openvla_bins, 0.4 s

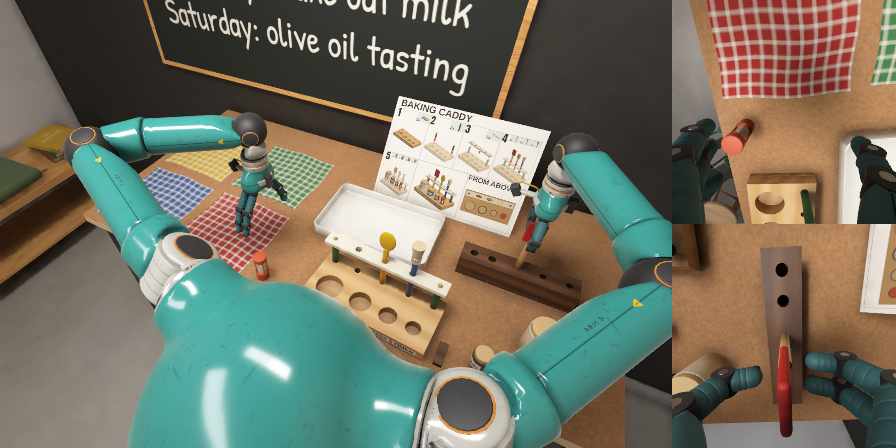R 444 33 894, 0 71 71, 45 -63 63, 36, tips 0 -27 129, 12 26 131, -12 26 131. L -181 -30 987, 0 70 71, 58 -58 57, 126, tips 0 75 145, 12 -74 147, -12 -74 147. Base. Camera 828, 0 -70 -71

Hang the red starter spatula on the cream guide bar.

128 130 130 128 128 128 60 128 133 128 128 124 128 128 124 128 128 128 128 128 128 128 255 128 128 128 128 128 128 128 128 128 128 128 128
